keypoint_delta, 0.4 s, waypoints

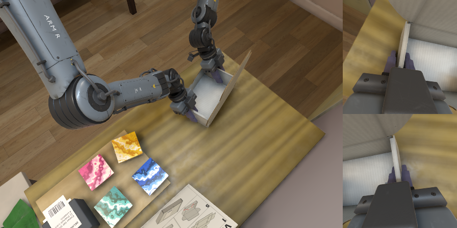R 65 790 337, 48 82 -32, -55 0 -83, 13. L 186 789 521, 48 82 -33, -54 -2 -84, 23. Base. Camera 814, -3 91 41, 100 4 0

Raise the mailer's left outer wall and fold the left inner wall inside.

R495505497500496491510496505 L501496507502497493511496506 B500500500
